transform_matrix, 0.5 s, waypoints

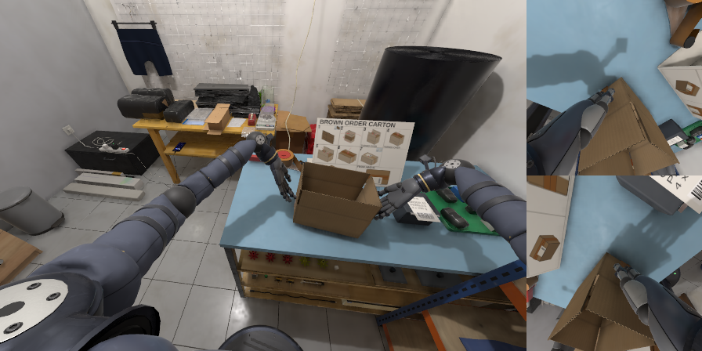R 632 -201 945, -5 99 -12, -11 -13 -99, 25, tips 56 104 74, 27 143 97, 6 144 111, -18 142 101, -40 122 85. L 626 22 944, 2 -99 -13, 12 -12 98, 22, tips 56 -104 74, 26 -142 99, 4 -139 115, -18 -144 98, -40 -122 85. Base. Head 17 43. Camera 130 24 1401, 70 22 -68, 30 -96 0
right matrix: 0.992 -0.113 -0.047 0.632 0.032 -0.125 0.992 -0.201 -0.118 -0.986 -0.121 0.945; gripper: 0.025; thumb: 0.056 0.104 0.074; index: 0.027 0.143 0.097; middle: 0.006 0.144 0.111; ring: -0.018 0.142 0.101; little: -0.040 0.122 0.085
left matrix: 0.992 0.121 0.020 0.626 0.035 -0.123 -0.992 0.022 -0.118 0.985 -0.126 0.944; gripper: 0.022; thumb: 0.056 -0.104 0.074; index: 0.026 -0.142 0.099; middle: 0.004 -0.139 0.115; ring: -0.018 -0.144 0.098; little: -0.040 -0.122 0.085
base: 0.000 0.000 0.000
head: 0.300 0.749

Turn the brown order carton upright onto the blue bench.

right matrix: 0.992 -0.116 -0.040 0.632 0.027 -0.112 0.993 -0.205 -0.120 -0.987 -0.108 0.949; thumb: 0.056 0.104 0.075; index: 0.027 0.144 0.097; middle: 0.004 0.145 0.110; ring: -0.018 0.145 0.097
left matrix: 0.993 0.117 0.012 0.625 0.024 -0.100 -0.995 0.024 -0.115 0.988 -0.102 0.948; gripper: 0.025; index: 0.027 -0.143 0.098; middle: 0.004 -0.145 0.111; ring: -0.018 -0.145 0.098; little: -0.040 -0.123 0.085
head: 0.298 0.749
